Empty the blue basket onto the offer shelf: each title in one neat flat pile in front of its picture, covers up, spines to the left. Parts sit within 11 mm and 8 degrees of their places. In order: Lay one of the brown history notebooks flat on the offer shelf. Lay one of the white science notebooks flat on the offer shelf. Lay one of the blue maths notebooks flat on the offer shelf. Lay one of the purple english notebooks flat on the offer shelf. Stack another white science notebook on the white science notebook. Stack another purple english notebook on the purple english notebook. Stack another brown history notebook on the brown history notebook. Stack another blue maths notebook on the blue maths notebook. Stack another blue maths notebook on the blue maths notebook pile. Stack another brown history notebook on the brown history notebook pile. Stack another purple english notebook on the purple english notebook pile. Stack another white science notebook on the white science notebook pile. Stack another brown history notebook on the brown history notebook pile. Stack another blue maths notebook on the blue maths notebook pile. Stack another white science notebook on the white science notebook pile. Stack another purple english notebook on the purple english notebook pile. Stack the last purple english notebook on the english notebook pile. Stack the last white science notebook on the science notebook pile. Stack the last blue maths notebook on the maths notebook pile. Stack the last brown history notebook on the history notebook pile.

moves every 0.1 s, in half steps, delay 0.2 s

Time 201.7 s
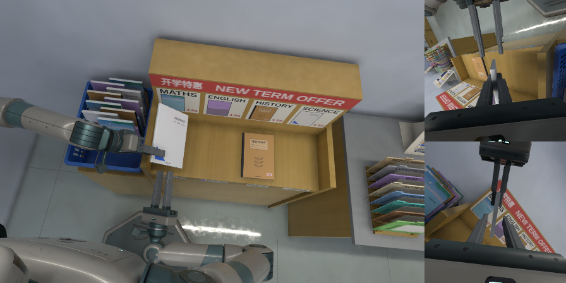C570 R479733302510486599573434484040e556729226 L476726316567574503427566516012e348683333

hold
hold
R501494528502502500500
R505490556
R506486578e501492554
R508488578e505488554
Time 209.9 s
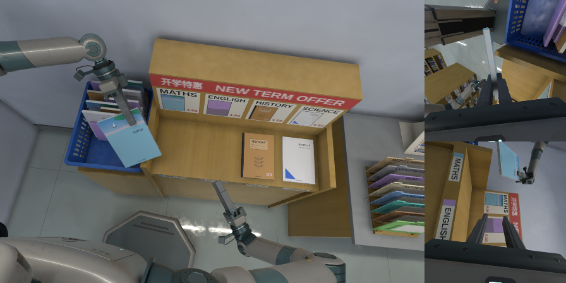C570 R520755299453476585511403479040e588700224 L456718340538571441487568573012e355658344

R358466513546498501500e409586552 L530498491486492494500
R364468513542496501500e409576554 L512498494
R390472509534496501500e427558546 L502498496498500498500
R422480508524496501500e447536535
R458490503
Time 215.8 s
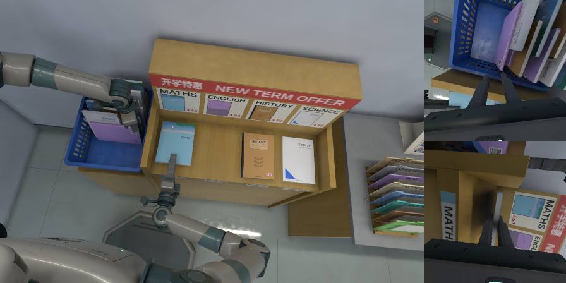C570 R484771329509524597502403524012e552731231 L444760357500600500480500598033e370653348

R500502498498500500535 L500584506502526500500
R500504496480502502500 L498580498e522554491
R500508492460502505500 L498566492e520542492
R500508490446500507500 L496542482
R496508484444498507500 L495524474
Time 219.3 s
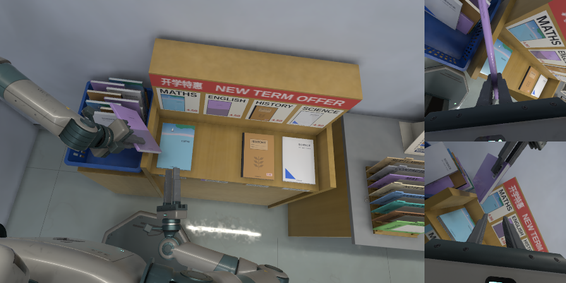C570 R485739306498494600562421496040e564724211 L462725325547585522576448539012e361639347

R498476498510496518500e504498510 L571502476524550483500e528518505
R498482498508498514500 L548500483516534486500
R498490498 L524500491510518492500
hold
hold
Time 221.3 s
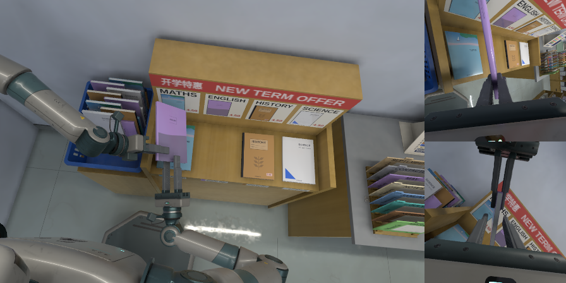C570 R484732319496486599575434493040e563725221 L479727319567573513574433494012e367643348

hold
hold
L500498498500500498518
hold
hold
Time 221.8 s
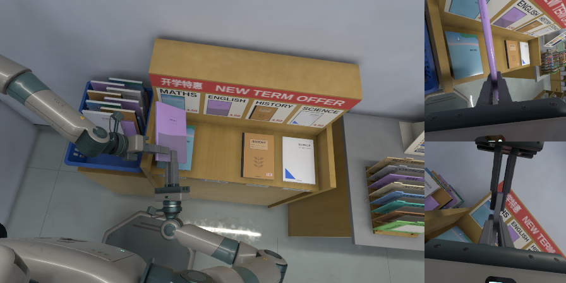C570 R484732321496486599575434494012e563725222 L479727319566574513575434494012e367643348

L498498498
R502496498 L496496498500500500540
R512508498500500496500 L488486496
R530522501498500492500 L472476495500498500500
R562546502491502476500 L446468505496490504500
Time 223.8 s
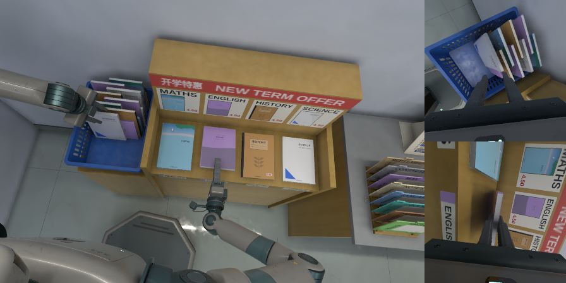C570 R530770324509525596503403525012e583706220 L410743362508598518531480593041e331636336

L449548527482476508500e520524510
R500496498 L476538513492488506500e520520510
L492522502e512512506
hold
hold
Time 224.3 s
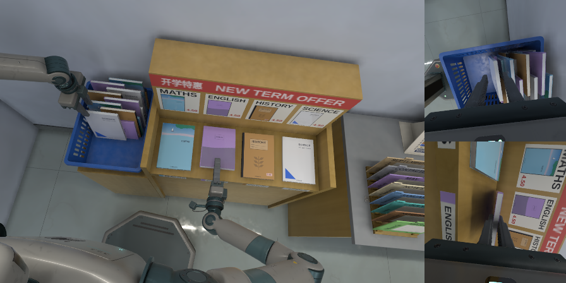C570 R530770324510525596502403525012e583706220 L396753371500600500510500599041e333640337

hold
hold
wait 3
R500494498
hold
hold
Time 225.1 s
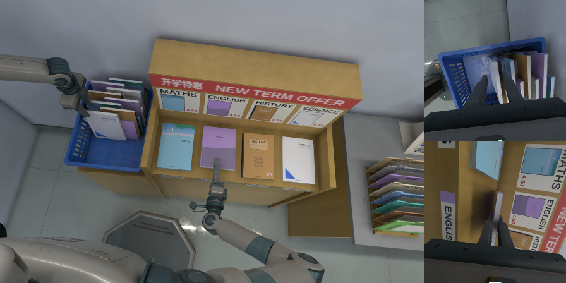C570 R530770324510525596502403525012e583706220 L396754371500600500510500599041e333640337

hold
R498504500 L502516498
R498512500 L502536500
R498512500 L502560498500502500500
R500506500502500500540 L502570496
R500500500502500500540 L500564484
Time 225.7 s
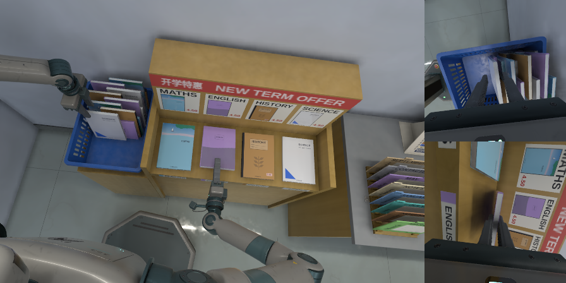C570 R530771324510524596502403524012e582707220 L397758371500600500511500599041e335644338

R500500498498500500529 L499550472
R500504494480500502500 L497532462
R500508492460500503500 L495520460e482526488
R498510490446500505500 L497510472e482522488
R496508486444500507500 L498504486500500500460
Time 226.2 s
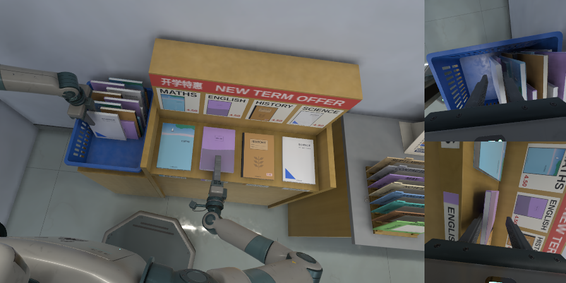C570 R530772324510531595503405531059e584705221 L397770366500600500511500599041e335651337

R495504472456500505500
R493502460472500503500
R493502446486500502500
R493498444496498502482 L500494498
R489494454504496500500 L500480496
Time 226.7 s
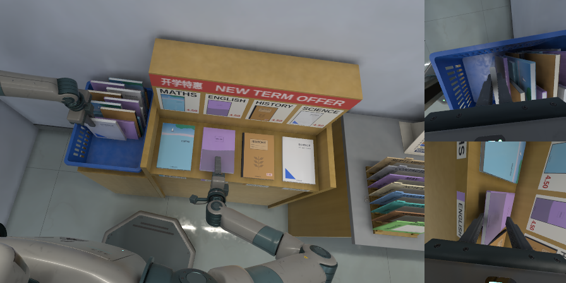C570 R529774319508560579506420560059e590697224 L396772364500600500511500599012e334653336

R479488469512494500500 L498458494
R461478475526490499500e489518478 L498420490
R445468473538486497500 L498388486
R435462468546486493500 L498364482
R433460468548486489500 L498356480498500498500e464426481
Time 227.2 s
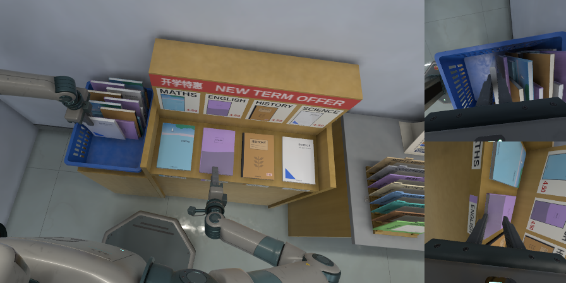C570 R525772310504553585503415553041e589699218 L396763363500600501511499599012e330646335

R437462470550486485500 L505358476494496496500e470428481
R441464477550486483500 L513362474486494494500e482432486
R442466483550484485500 L527374469474486489500e492450492
R444464485548482487500 L545388461462482485500e504464500
R444464489548476489500 L567414454454476481500e520488512
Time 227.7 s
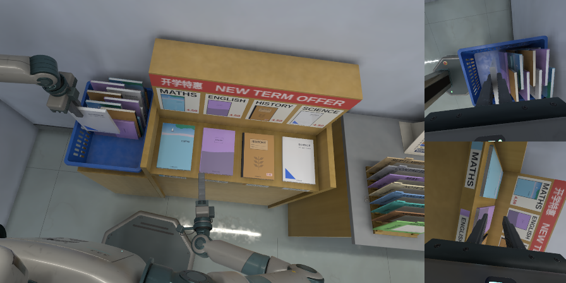C570 R511764304498518598490402518041e580710212 L397732358502600496509504600012e323631331

R442466491546472493500 L589442446449474479500e537506525
R440466493546466499500 L610472439447472479500
R438466494544462505500 L626494435447472479500
R436464496544458511500e489510528 L634508431449472479500e561564537
R436462498544458515500e472520569 L636512431449472477500e561574531
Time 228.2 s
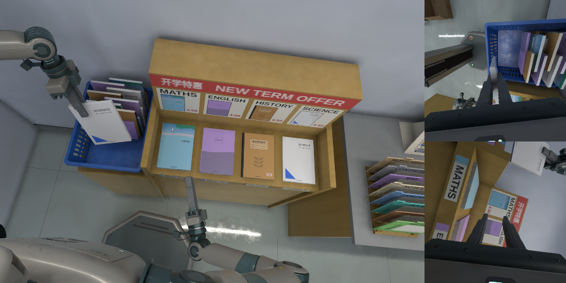C570 R497756302478483596485403479041e575716217 L415718347520590462494540591012e331633336

R438462498544458517500 L632512433449472479500e557578525
R442462501544462517500 L624510439453474479500e556586519
R454470503534470513500 L597508454462480483500e546572513
R468478501524480509500 L567504468474486487500e532554507
R484488498512488504500 L536500481486492494500e516530502
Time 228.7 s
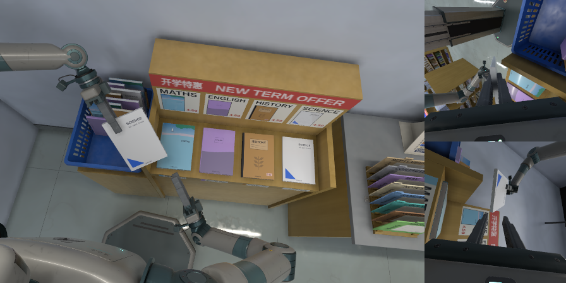C570 R484748303455449573507416447041e567721232 L444721333543565437486573567012e343649341

L514498488494496496500e506514500
R498496496 L504498494
hold
hold
L500498498498500498500
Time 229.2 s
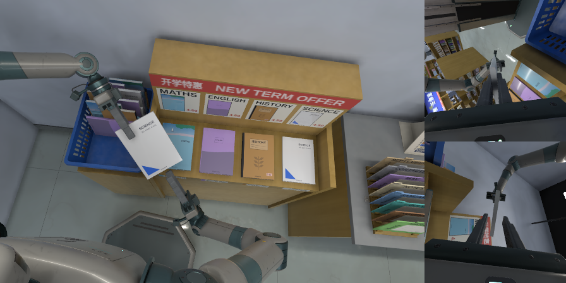C570 R481746303451443566514420441041e565721235 L451721330548558434486579560012e345653341

hold
R500500500
hold
hold
hold
R484482518502502500500
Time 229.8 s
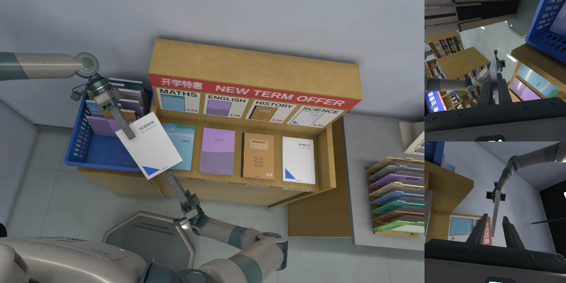C570 R481746303451443566514420441041e565721235 L451721330548557434486579559012e345653341

R467466537
R457452551502502502500
R459452551
R473466535
R488482516500500498460
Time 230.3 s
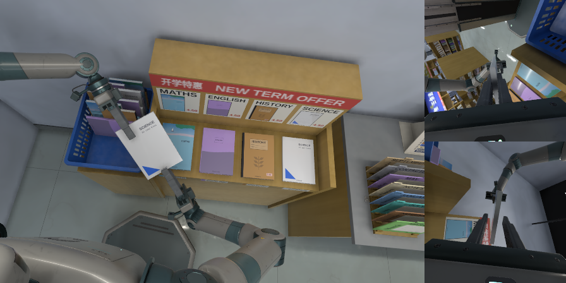C570 R475740311452442566514421440041e563722239 L451721330548557434486579559012e345653341

hold
hold
hold
L498498498500500500518
L498498498
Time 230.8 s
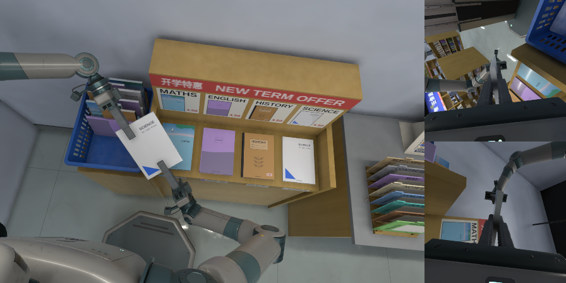C570 R473737313452442566513421440012e564721241 L451721330548558434487579559012e345653341

hold
R498496496502500502500
R500498496 L498496500500500500540
R510504490 L492488508
R526514483500502500500 L479480522502500502500
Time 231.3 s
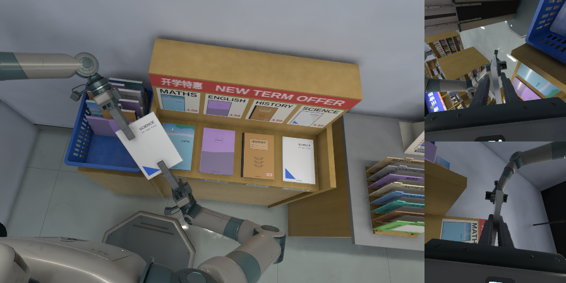C570 R473738313452442566513421441012e563721240 L451721330548557434487579559059e345653341

R561524473494506500500e527486475 L461482541508500506500
R595530470488510502500e543476461 L443492557516500510500
R627528477482514502500e561460451 L428520562530504517500
R642524485478516501500e567450450 L421548560539508523500
R650520492476518501500e569442452 L419568558547512525500
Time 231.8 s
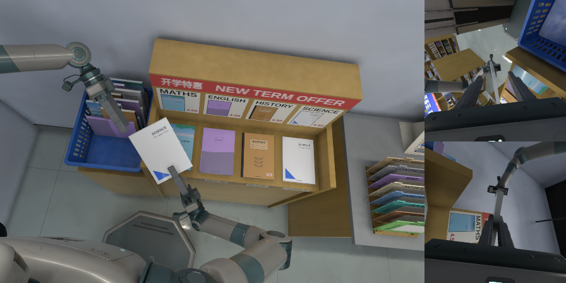C570 R489743309456447573510416446012e571717233 L441720339545566439482573566070e341648340

R652520494476518501500 L417576558549514525463
R652520496476518501500 L415576558551510527500e488470496
R652518498476518501500 L412574562553504531500e488466496
R652516500476518501500 L412574562553494535500e496464500
R650516500476518499500 L415574560551486539500
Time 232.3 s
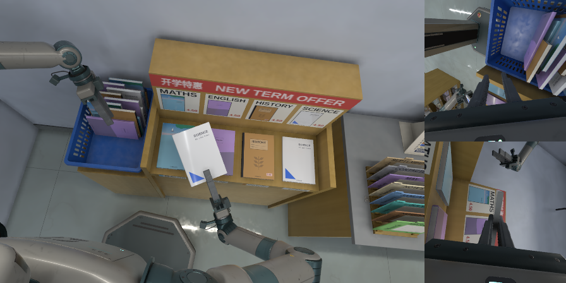C570 R523749308467464587504407463012e585703222 L423737353525591467477539589033e337640339

R650514502478518499500 L425572554545484537500
R650516504476518501500e524464481 L439572543535486531500e522516511
R650516506476520501500e534442481 L459560527524492521500e514538506
R648514506476520501500e532442485 L478546511e508540502
R648512508476518499500 L490526504
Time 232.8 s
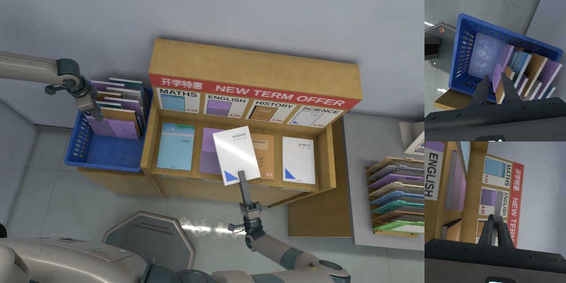C570 R557753308480482596501402482012e595689215 L407753365502600498463502593033e339639340

R646512508476518499500
R648512512476518499500
R648514512476520499500
R648514514476518499500
R644516516476518499500
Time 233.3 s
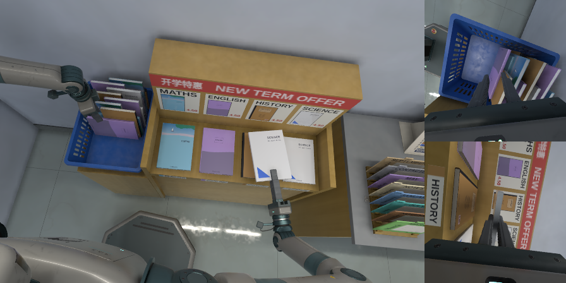C570 R591757311494503600500400503012e601677212 L406756365500600500462500593033e339642340

R632526515476518499500e506482512
R612534515478518501500e501496522
R578536510482516500500
R546530507488512500500 L498500498
R518516504
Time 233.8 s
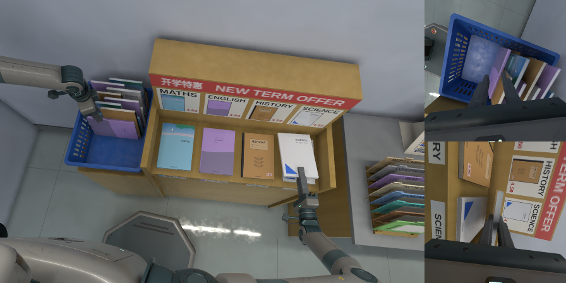C570 R620764314507521597502402521012e602673214 L406757365500600500462500593033e339642340

R504504500
hold
R498496498
hold
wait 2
R496494498
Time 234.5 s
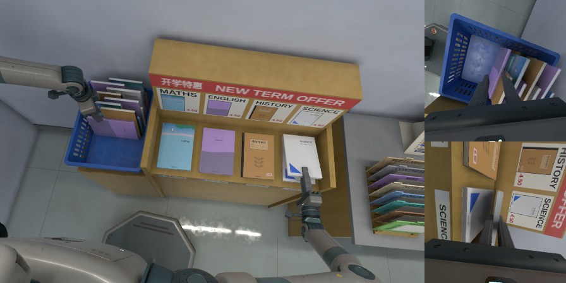C570 R623767315510524596503403524012e602674215 L406757365500600500462500593033e339642340

R494492498
hold
hold
hold
R498504498 L474508507502518500500
R498510498 L450518517502538500500
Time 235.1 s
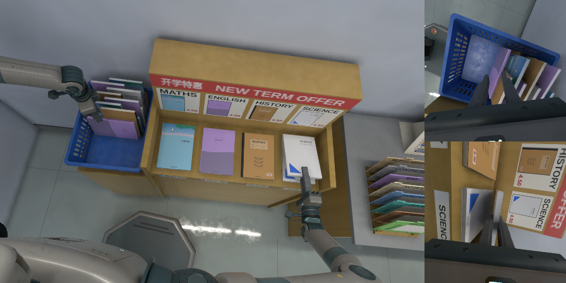C570 R622766315510524596503403524012e602673214 L406757365500600500462500593033e339642340

R498510498 L419530526500560500500
R498504500502500500540 L407538530500570500500
R498498500502500500540 L413556526500560500500
R498498500498500500540 L430572518502540500500
R498504496480500502516 L458578509502520500500
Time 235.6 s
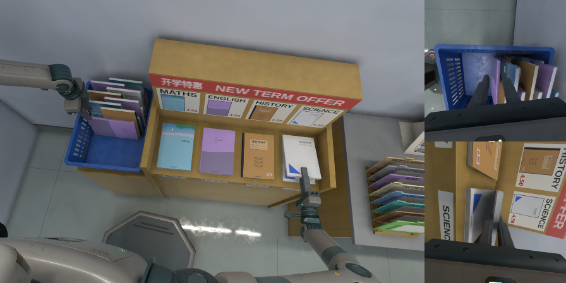C570 R622768315509524597503403524042e601676215 L391764371500600500502500600033e332646336

R498508494460500503500 L476574503
R498508488446500505500 L488562496
R496506482444500505500 L494550490
R493502470456498505500 L496532480
R491500460472498503500 L503518474e496520494
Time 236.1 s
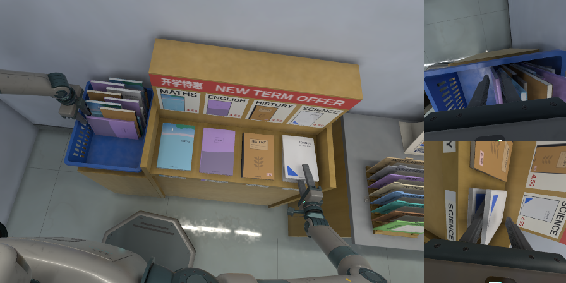C570 R623771313509550586505414550058e605664212 L385780372500600500511500599033e333656335

R491500448486498502500 L519516472e504530496
R491498444494500500482 L539520479e520538502
R481494458500500502500 L548520487e534532511
R467490477504502504500 L544520493
R442484489508502508500 L528512495
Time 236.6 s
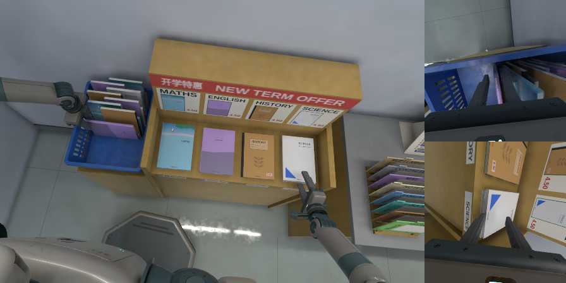C570 R621771303508561579506421561040e606657206 L391785367500600501511499599033e335662335

R418478488512502510500 L512506496500500500467
R400472486514502512500 L500500498
R390470485516504512500 L498500498
R388468485516504512500
R388470485516504512500 L498496498
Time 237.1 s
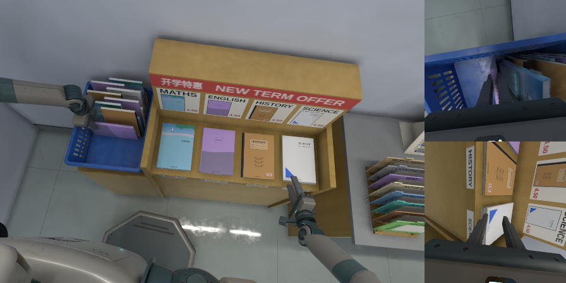C570 R603767301505555583514417554040e606655203 L394787367500600501511499599012e338663336

R390470487516502514500 L496482492
R390470489516502514500 L496462482
R390470491518504516500e496528514 L497428466
R390468493520504516500e496534520 L493398448
R392468495520504516500 L494378438
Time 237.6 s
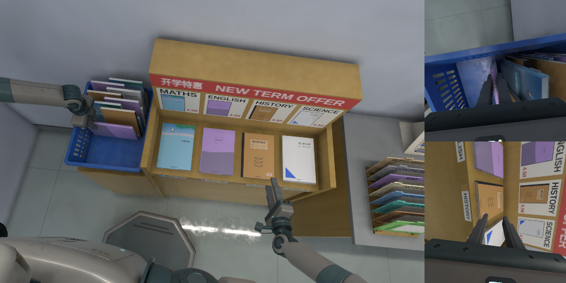C570 R579760298503545589525413543040e605658203 L394781364499600501511499599012e334660335

R392468497520504516500 L494372432e441430475
R392468499520504518500 L496370430496496498500e445430473
R392468501520504518500 L502372428494490494500e451434471
R394468503522504519500 L518382422488476488500
R392468503522506519500 L538392417484460482500
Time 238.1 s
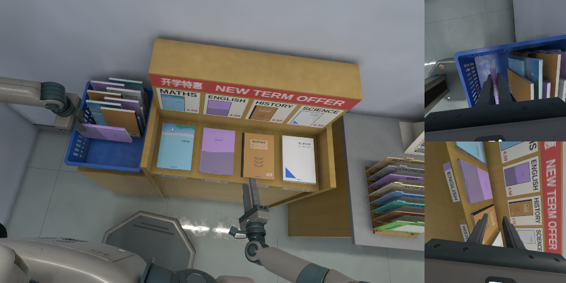C570 R554754298501532595538412529040e603669207 L393753350501600501509499600012e321644329

R392468501522506519500 L560406415479444475500
R392468501520506516500 L578418418475436471500
R392470503520504516500 L602438428473434469500e498502498
R392470503520504518500 L621456441473434469500e520508516
R392468505522504519500 L639472453475436469500
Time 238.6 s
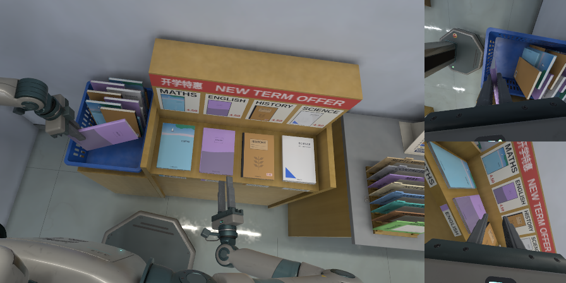C570 R530747299502517599551415513040e596688213 L407733332520597490470516594012e314639324

R392468503522506519500e433598530 L649480462475438469500
R392468503522506517500e425598532 L655484466477438469500
R390468503520504518500e419594530 L655484466477438469500
R390468503520504518500e413592526 L655484468477438469500
R390468503520504518500e405588526 L653482468477438469500
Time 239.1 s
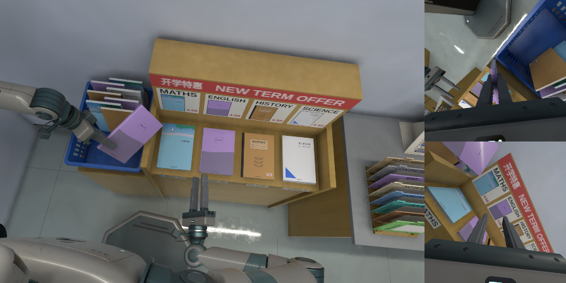C570 R506740301505501600562422498040e580710219 L439729324545588490435541564012e327647333

R394470503520504516500e401582526 L651482468479440469500
R400472506520504514500e401572526 L641484471479444471500
R420476504516504512500e419554520 L611486479485456476500
R444482503510502508500 L576488486488470482500
R472490499 L542492491494484488500
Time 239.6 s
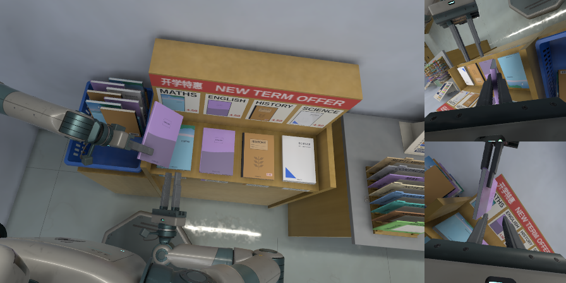C570 R483734302509488599572432485040e559728224 L470726318564577501425562524012e345668338

R488496498502500502500 L518496494498492494500
hold
hold
L500496498
hold
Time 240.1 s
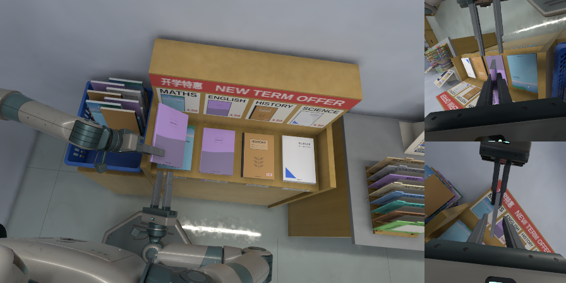C570 R479733302510486598573434483040e555730225 L476726317567574503427566516012e349674337

L500496498502500498500
R500500498
R502502496
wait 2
R500498498
hold
